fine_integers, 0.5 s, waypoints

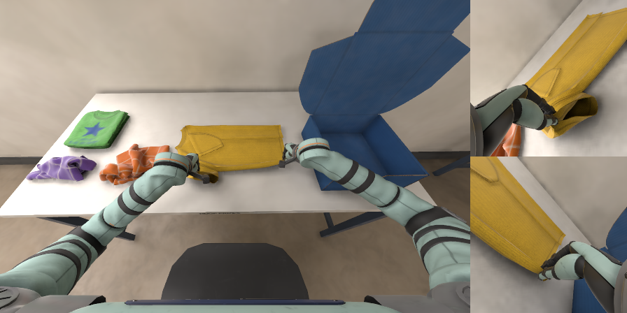R 482 -203 40, 0 0 -100, 100 1 0, 0, tips 14 35 106, 19 45 106, 7 45 105. L 418 139 64, 0 -1 -100, -100 -1 0, 0, tips 11 -34 105, 18 -40 105, 3 -41 105. Base. Head 0 48. Camera 132 -1 563, 58 0 -82, 0 -100 0
48182,-20316,3970,22100,22302,-44,0,1380,3544,10563,1890,4527,10643,662,4514,10543,41766,13932,6398,22254,-22082,41,0,1118,-3412,10484,1814,-4019,10490,306,-4058,10500,0,0,0,-7,8363

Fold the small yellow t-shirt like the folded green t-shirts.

49373,-20281,4899,22104,22304,-56,0,1862,7612,8196,1463,1892,9219,424,3292,9890,45924,14066,9234,22271,-22077,28,15,1787,-7065,8254,1405,-1573,9002,418,-2895,9862,-3,1,5,-3,8363
